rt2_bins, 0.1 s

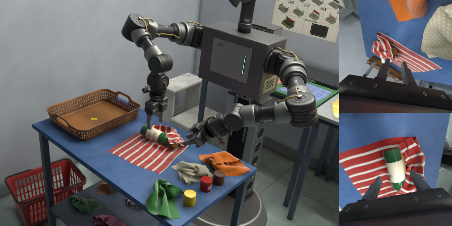R 486 -121 93, 0 0 -100, -99 -12 0, 76. L 483 69 92, 1 -73 -68, 91 29 -30, 32. Base. Camera 1591 918 947, -67 -58 -47, -68 73 7

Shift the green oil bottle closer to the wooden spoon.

0 127 129 127 128 128 128 79 129 126 127 129 138 137 182 128 128 128
